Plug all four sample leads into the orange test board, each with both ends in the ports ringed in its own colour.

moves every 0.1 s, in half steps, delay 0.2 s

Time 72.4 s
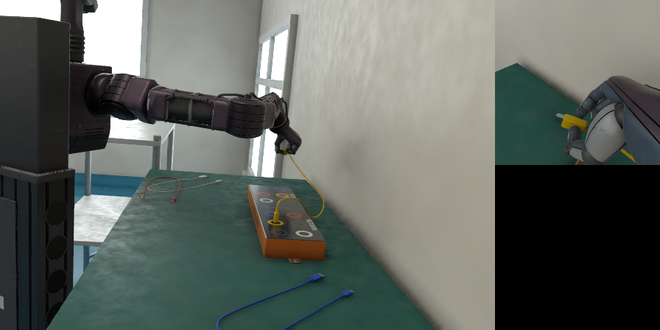C511 R533561597491591540598501521001t513528591i516544592m505538552r491535547l482535543e501528508

R478524573502522501500
R486524557
R493516531
hold
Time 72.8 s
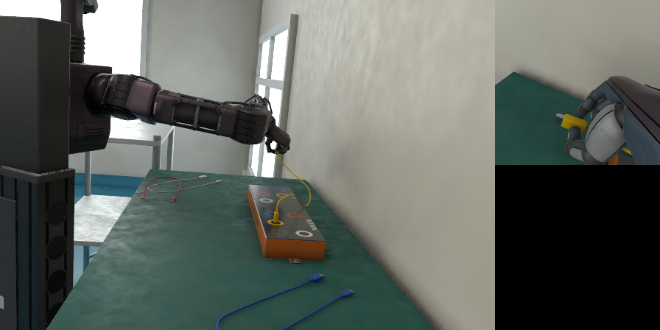C511 R530565611498591542600500504001t513528591i516544592m505538552r491535547l482535543e502533524

hold
R496498499
hold
R497502503
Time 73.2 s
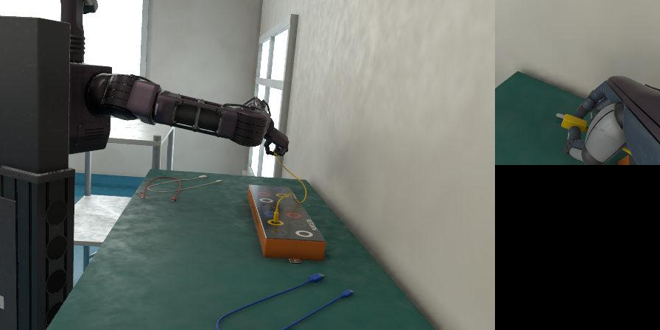C511 R529566613498591542600500505001t513528591i516544592m505538552r491535547l482535543e502534526

R495512515492502499500
R492528529485502499500e498502548
R489550536479500499500e496498558
R489566532477500498500e494498559
R488576521477500498500e492502552
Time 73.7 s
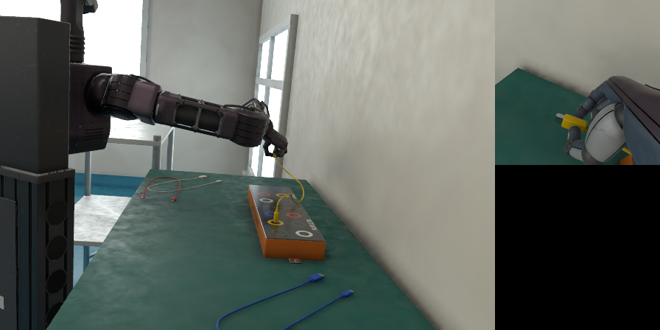C511 R528570617498593536600500504001t513528591i516544592m505538552r491535547l482535543e502534533

R489578513482500498500e491510543
R492576506488500498500
R492568497494500500500
R496550494
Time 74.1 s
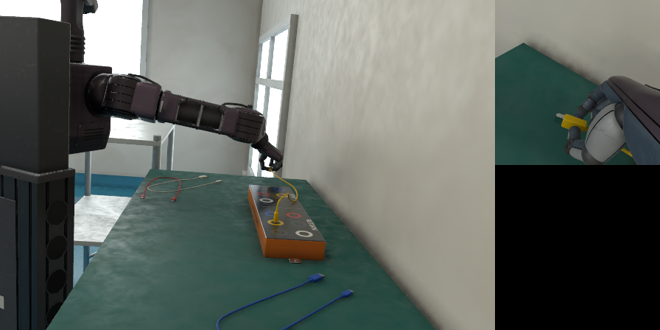C511 R527584620499597524600500504001t513528591i516544592m505538552r491535547l482535543e500535540

R496534494t504514493i504485489
R498516495t501504498i501495497
Rt500499500i500501500
Rt500496500i500504500
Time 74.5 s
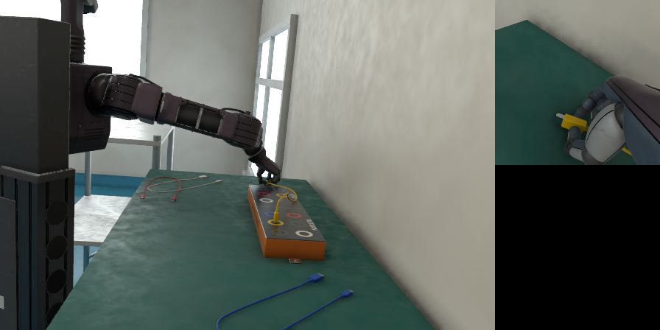C511 R526595620499598521600500504001t513528591i516544592m505538552r491535547l482535543e499539542

Rt499494500i499507500r500500501
Rt499485500i498518499m500499504r500498502l500500502
Rt500491500i498514499m500498506r500499505l500498504
Rt501496500m500500506r500499504l500499503
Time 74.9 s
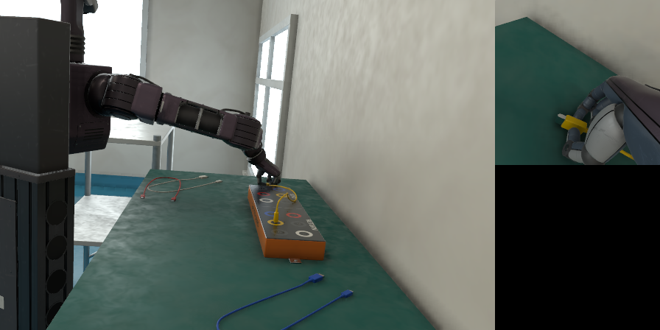C511 R526596619499598521600500504006t513524591i515548592m505538552r491535547l482535543e499540542

Rm500500505l501499504
Rm500500504r500500502l501499503
Rt500501500
Rm500500502r500500502
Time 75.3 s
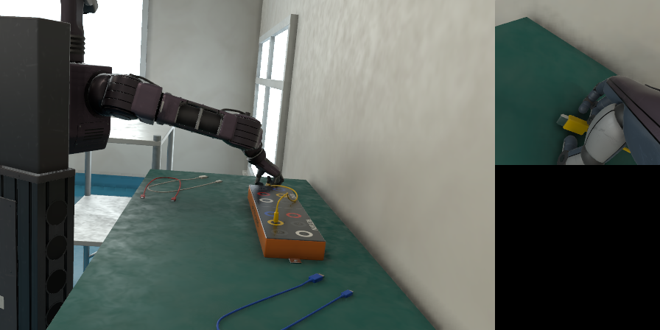C511 R526595619499598521600500504021t514516591i514562592m505537559r491534552l482534547e499540542

Rm500500501l500500501
Rr500500502
hold
hold
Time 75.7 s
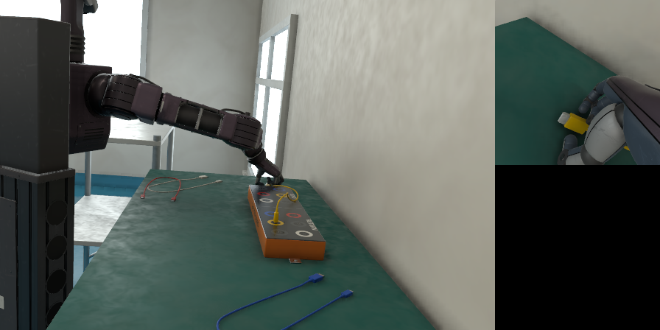C511 R526595619499598521600500504020t514517591i514562592m505537562r491534554l482533549e499540542

hold
hold
hold
hold
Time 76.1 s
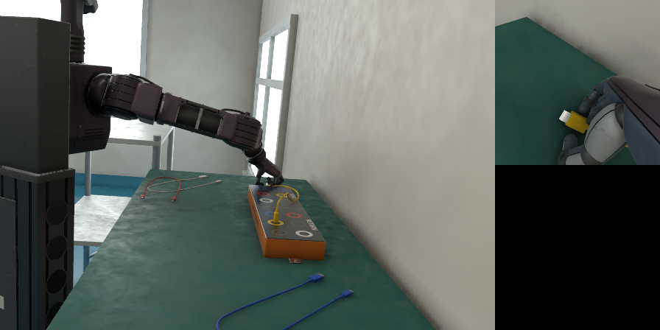C511 R526595619499598521600500504020t514517591i514562592m505537562r491534555l482533550e499540542

hold
hold
hold
hold
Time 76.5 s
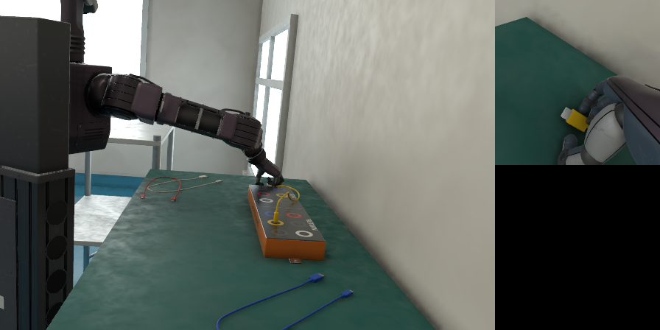C511 R526595619499598521600500504020t514517591i514562592m505537562r491534555l482533550e499540542

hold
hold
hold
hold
